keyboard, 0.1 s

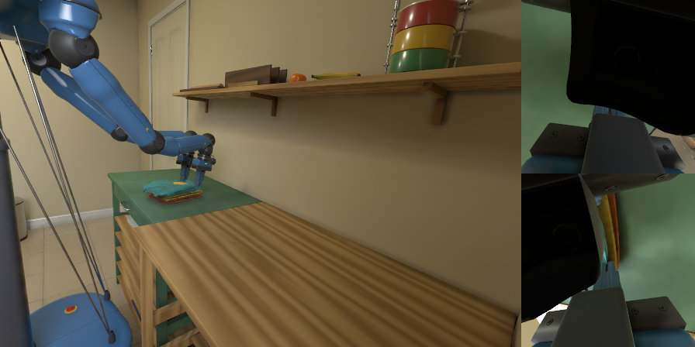R -293 330 1198, -15 98 -14, 58 21 79, 2. L -384 327 1259, -9 98 -19, -58 -21 -79, 6. Base. Camera 397, 2 21 98, 100 -8 0

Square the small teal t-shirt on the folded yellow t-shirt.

R> x2 L> f1
